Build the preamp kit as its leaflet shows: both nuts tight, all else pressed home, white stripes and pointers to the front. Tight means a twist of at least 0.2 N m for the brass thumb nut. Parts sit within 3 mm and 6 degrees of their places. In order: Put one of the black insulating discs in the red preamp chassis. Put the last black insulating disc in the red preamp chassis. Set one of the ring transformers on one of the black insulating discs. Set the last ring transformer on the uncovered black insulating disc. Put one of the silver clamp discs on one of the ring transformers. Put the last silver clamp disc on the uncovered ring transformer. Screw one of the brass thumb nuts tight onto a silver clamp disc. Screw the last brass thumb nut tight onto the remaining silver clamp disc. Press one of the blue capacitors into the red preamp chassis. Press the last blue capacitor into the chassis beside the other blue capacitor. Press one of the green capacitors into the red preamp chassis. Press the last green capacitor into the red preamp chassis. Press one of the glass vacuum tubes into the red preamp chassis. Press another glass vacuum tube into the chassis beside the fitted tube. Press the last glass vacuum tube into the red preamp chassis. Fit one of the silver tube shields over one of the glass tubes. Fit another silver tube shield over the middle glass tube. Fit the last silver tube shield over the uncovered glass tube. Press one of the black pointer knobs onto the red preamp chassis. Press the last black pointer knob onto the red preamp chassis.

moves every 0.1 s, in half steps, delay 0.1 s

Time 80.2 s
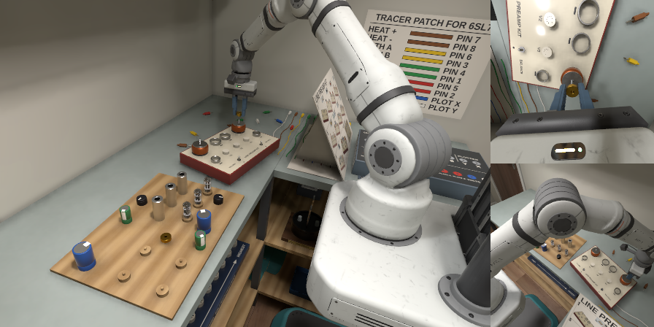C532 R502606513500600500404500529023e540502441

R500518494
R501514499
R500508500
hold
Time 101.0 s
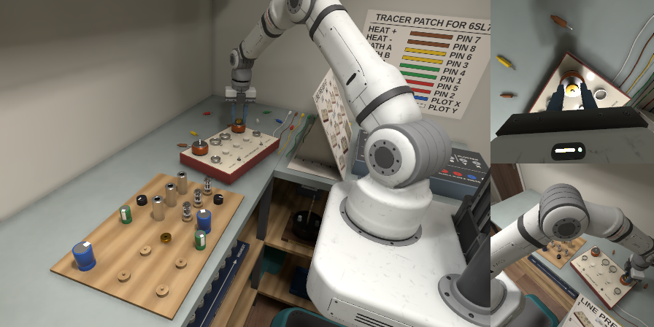C532 R502612513500600500598500520031e539505442

R500500500499390501500
R500500500500390500500
R500500500500388500500
R501500499500388500500
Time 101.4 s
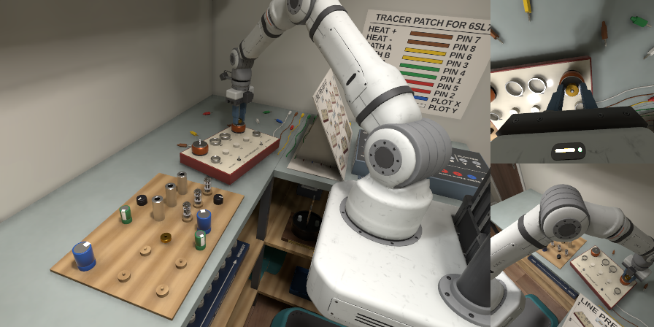C532 R502612513500600500552500586031e539506443

R500500500501390501500
R500500500501390501500
R500498500500390500500
R500498500500390500500
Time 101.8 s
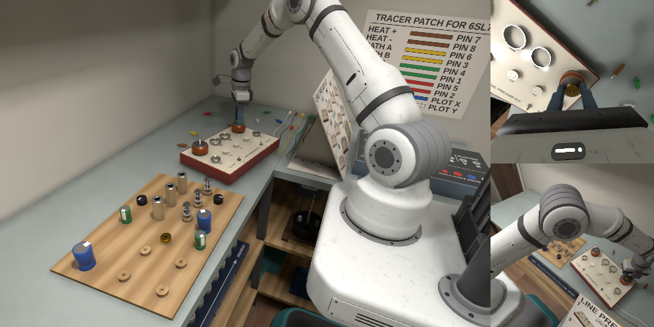C532 R502613513500600500471500596031e539505442

R500500500500388500500
R500500500500388500500
R500500500500390500500
R500500500500396500500
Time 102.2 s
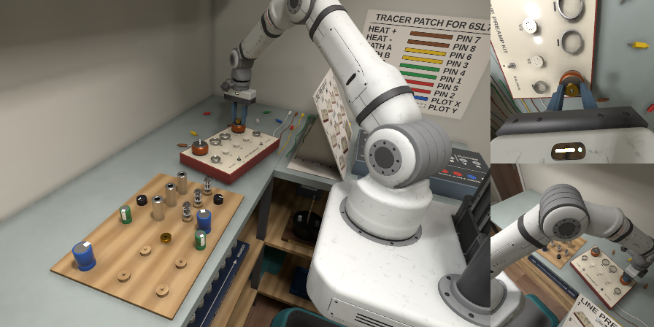C532 R502613513500600500410500543031e539505443

R501500499500426500500
R500500500500462500500
R500498500500486500500
hold
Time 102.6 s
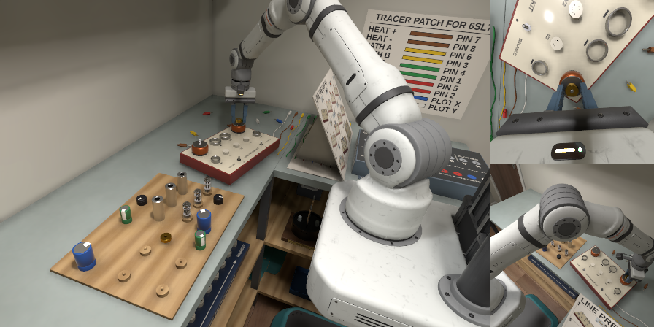C532 R502613513500600500401500488031e539505442

hold
R500500500500500500486
hold
hold
hold
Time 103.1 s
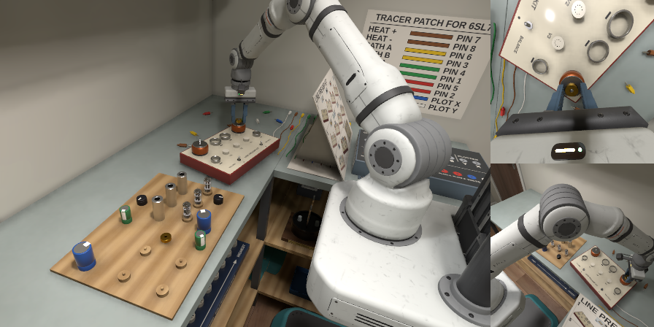C532 R502613513500600500401500486030e538505442

hold
hold
R500500500499508501500
R500500500500546500490
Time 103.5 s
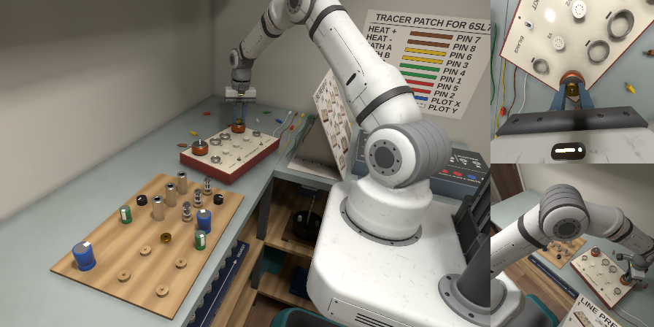C532 R502613513500600500401500487024e539505443

R500500500500588500500
R500500500500606500500
R500500500500610500500
R500500500500612500500
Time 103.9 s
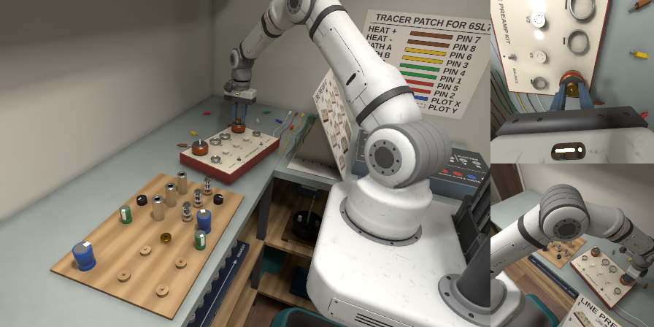C532 R502613513500600500413500549023e539506443

R500500500500612500500
R500500500501610499500
R500500500501610499500
R500500500500610500500
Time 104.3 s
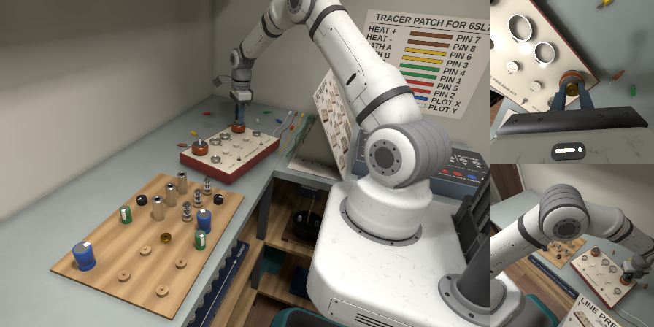C532 R502613513500600500478500597023e539505443

R500500500500612500500
R500500500500612500500
R500500500500610500500
R500500500500610500500
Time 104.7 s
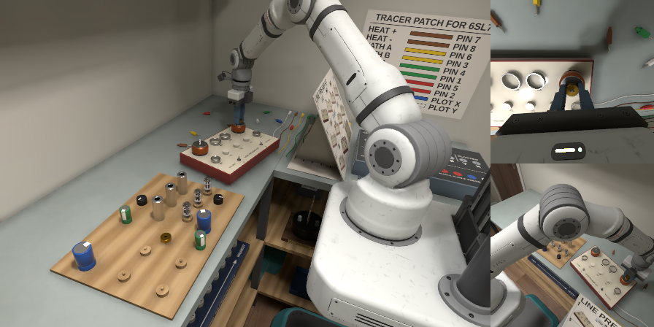C532 R502613513500600500557500582023e539505443

R500500500500612500500
R500500500500612500500
R500500500500610500500
R500500500499610499500
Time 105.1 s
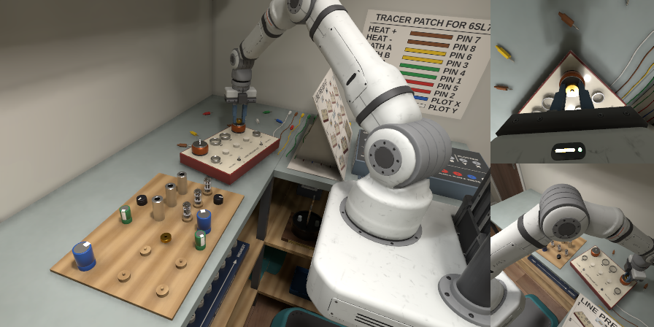C532 R502613513500600500599500512023e539505443

R500500500499610499500
R500500500500612500500
R500500500501612499500
R500500500501610499500
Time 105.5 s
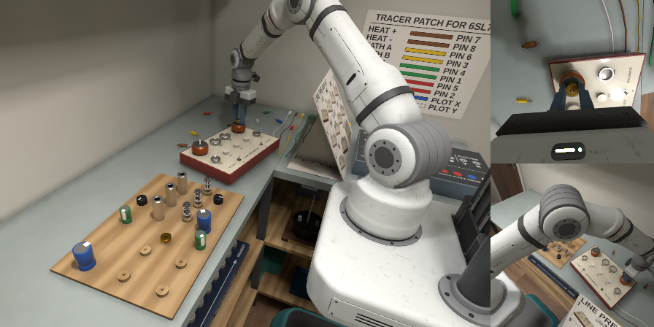C532 R502613513500600500576500435023e539505443

R500500500500610500500
R500500500500612500500
R500500500500612500500
R500500500500610500500
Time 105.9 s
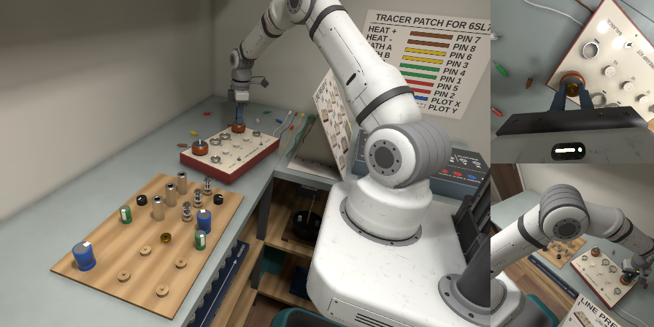C532 R502613513500600500503500400023e539505443

R500500500500604500500
R500500500500574500500
R500500500500538500500
R500500500500516500500
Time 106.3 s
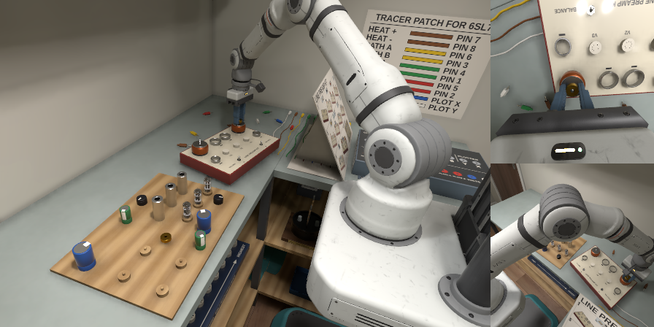C532 R502613513500600500443500418023e539505443

hold
hold
R500500500500498500510
R500500500500498500508
R500500500500500500500
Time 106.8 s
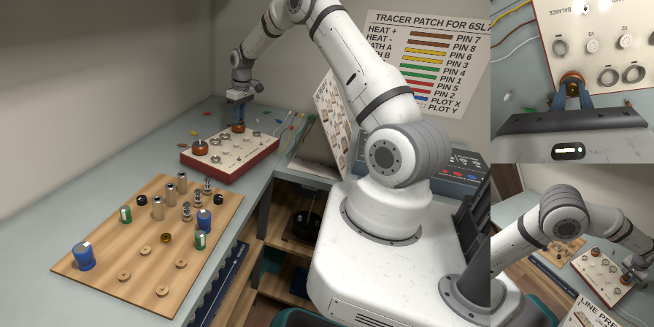C532 R502613513500600500439500420023e539505443

hold
R500498500500492500500
R500498500500454500500
R500500500500412500500
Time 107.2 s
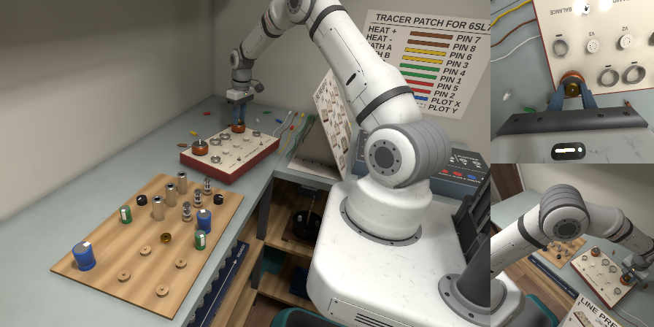C532 R502613513500600500441500419031e539505443

R500500500500394500500
R500500500500390500500
R500500500500388500500
R500500500500388500500
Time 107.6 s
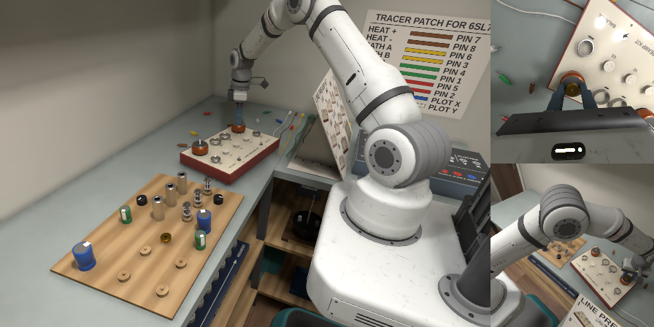C532 R502613513500600500510500401031e539506443

R500500500500390500500
R500498500500390500500
R501498499499390501500
R501500499499390501500
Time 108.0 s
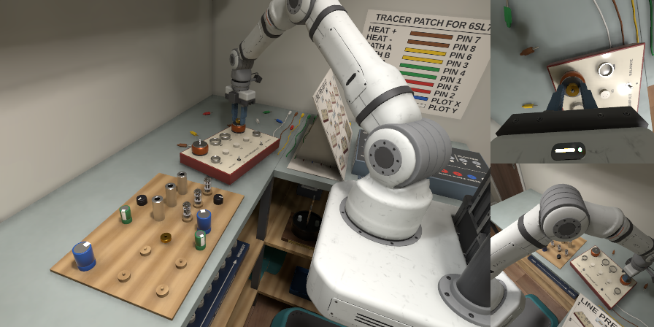C532 R502613513500600500581500441031e539505443

R500500500500390500500
R500500500500388500500
R500500500500388500500
R500500500500390500500
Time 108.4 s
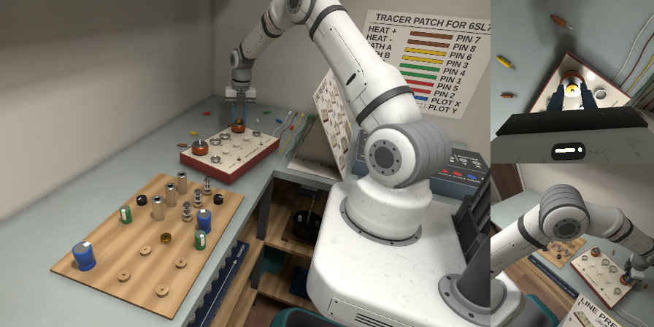C532 R502613513500600500598500520031e539505443

R500500500500390500500
R500500500500388500500
R500498500500388500500
R500498500500390500500
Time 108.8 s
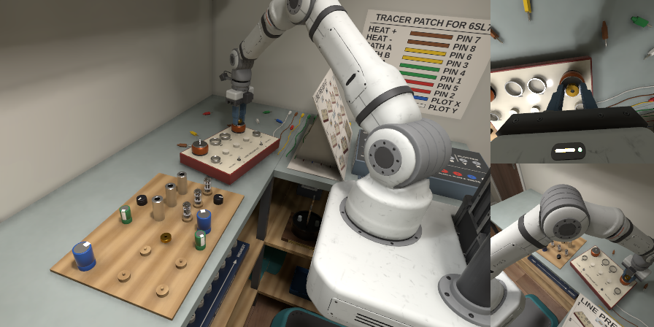C532 R502613513500600500551500586031e539506443

R500500500500390500500
R500500500500390500500
R500500500500390500500
R500500500499390501500
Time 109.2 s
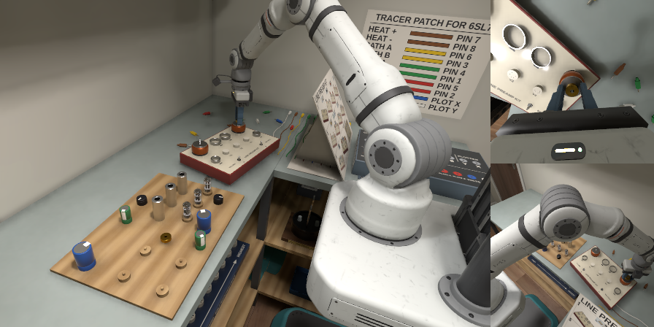C532 R502613513500600500471500596031e538506443

R500500500499388501500
R500500500501388501500
R501498499501390501500
R501498499500396500500
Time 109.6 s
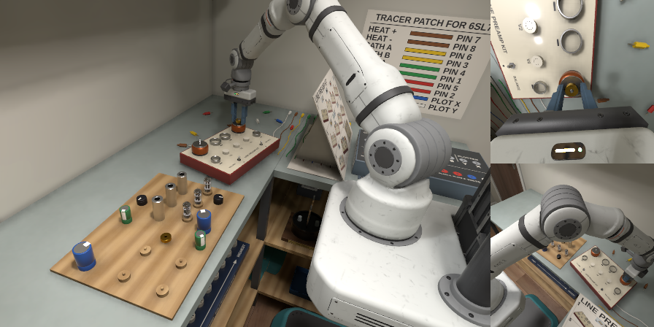C532 R502613513500600500409500543031e539506443

R500500500500426500500
R500500500500462500500
R500500500500486500500
hold
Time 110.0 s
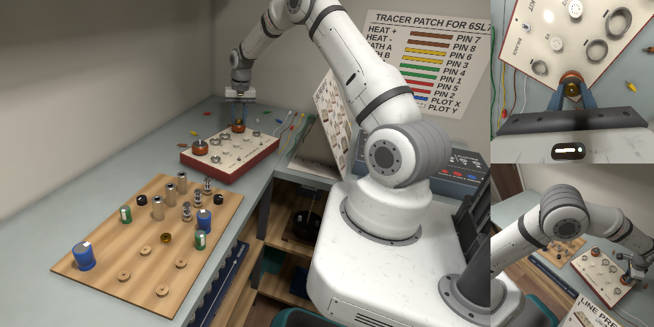C532 R502613513500600500401500488031e539505443

hold
R500498500500500500469
hold
hold
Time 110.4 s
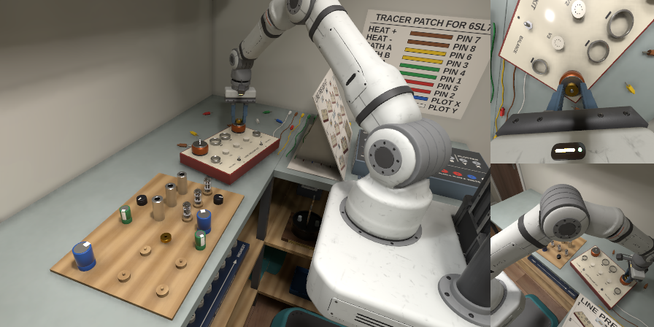C532 R502613513500600500401500486029e539506443

R500500500
R499500499500508500500
R500500500500546500500
R500500500500588500500
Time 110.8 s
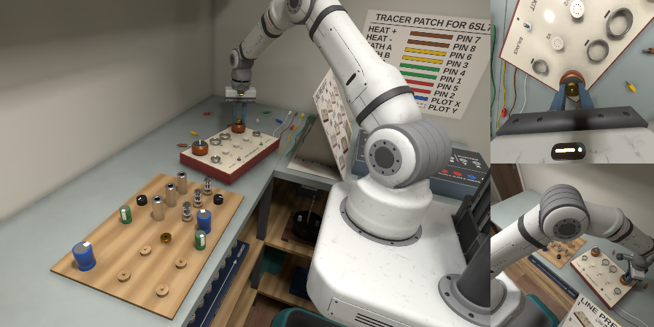C532 R502613513500600500400500493023e539506443

R500500500500606500500
R499500499500610500500
R499500499500610500500
R499500499500610500500
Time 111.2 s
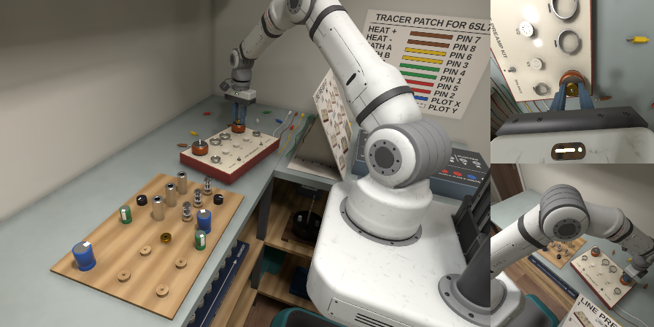C532 R502613513500600500425500566023e539506443

R499500499500610500500
R499500499500612500500
R500500500500612500500
R500500500500610500500
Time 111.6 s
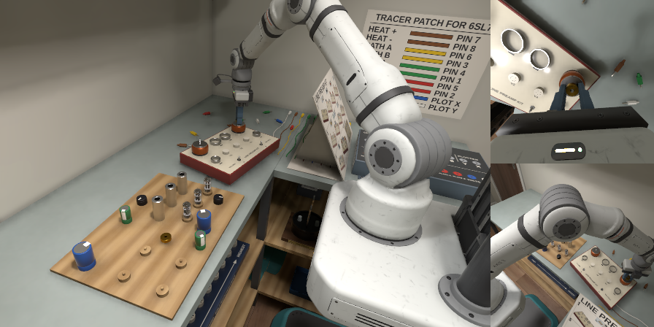C532 R502613513500600500498500600023e539505443

R500500500500610500500
R500500500499610499500
R500500500499610499500
R500500500500610500500
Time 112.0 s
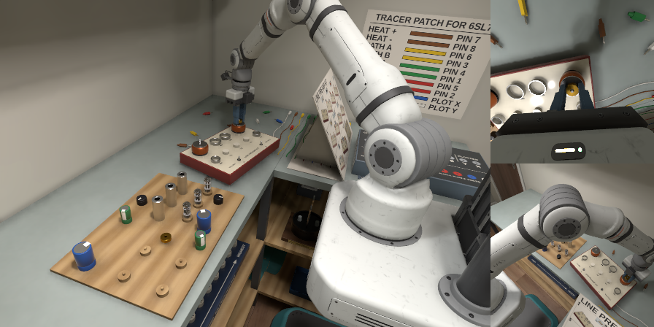C532 R502613513500600500572500569023e539505443

R500500500500610500500
R500500500500612500500
R500500500500612500500
R500500500499610499500
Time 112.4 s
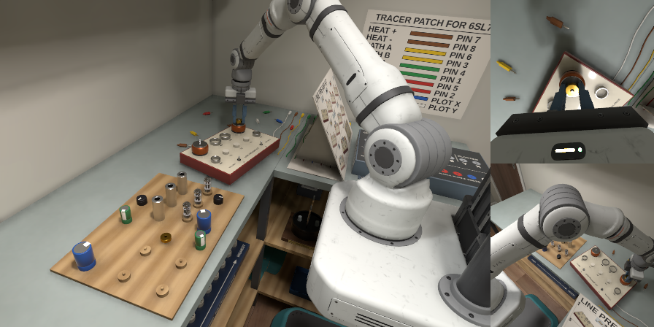C532 R502613513499600500600501493023e539505443

R500500500499610499500
R500500500501612499500
R500500500501612499500
R500500500500606500500
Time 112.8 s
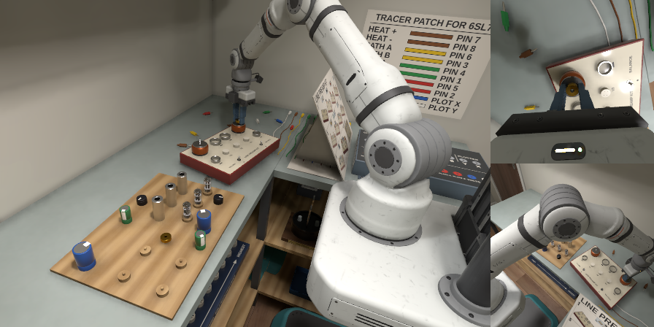C532 R502613513500600500563500422024e539505443

R500500500500576500500
R500500500500542500500
hold
hold
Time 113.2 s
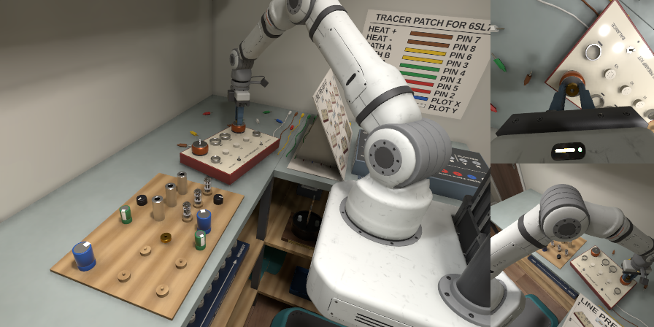C532 R502613513500600500521500402025e539506443

R500500500500502500500
hold
hold
R500500500500500500511
hold
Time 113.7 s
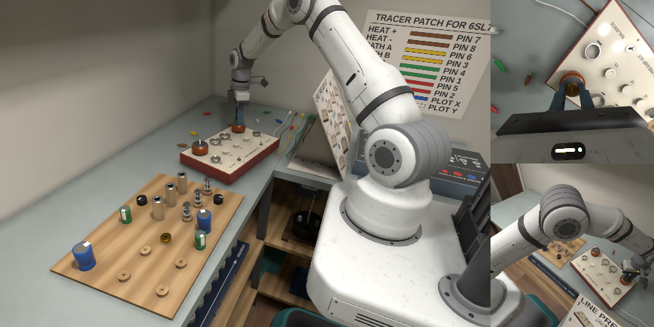C532 R502613513500600500520500402025e539506443

hold
hold
hold
hold
R500480500
